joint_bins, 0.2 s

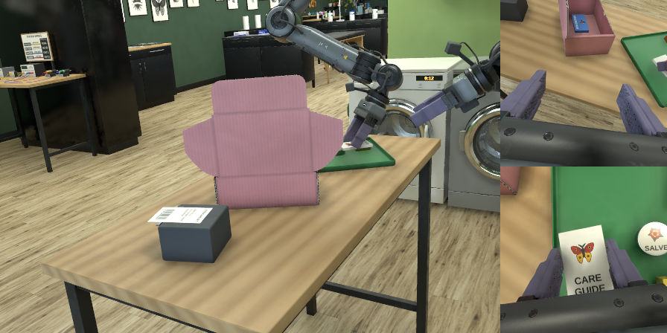R joints 27 33 -107 104 3 -96 -34, 218 -171 71, 37 -42 -83, -75 -66 0, 57. L joints 43 49 -83 96 -20 11 -142, 440 76 207, 19 -82 -54, -98 -19 -4, 94. Torso joints 644. Base. Camera 1542 353 460, -79 -53 -30, -53 84 -9

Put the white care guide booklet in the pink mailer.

146 142 128 144 112 139 111 133 128 128 128 128 128 128 128 255 128 128 128 128
